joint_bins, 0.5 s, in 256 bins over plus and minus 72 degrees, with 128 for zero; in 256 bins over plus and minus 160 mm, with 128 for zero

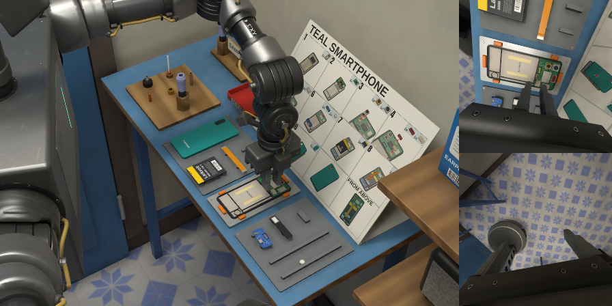R joints -15 121 7 119 -66 21 130, 372 -515 1059, 0 0 -100, 0 -100 0, 110. L joints 92 15 -110 94 -71 1 101, 517 123 872, 0 0 -100, 93 37 0, 18. Torso joints 744. Base. Camera 260 -795 1939, 12 69 -72, 98 -19 -1

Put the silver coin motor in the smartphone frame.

130 129 128 128 127 130 128 255 127 95 128 94 128 139 130 41 123 128 128 128
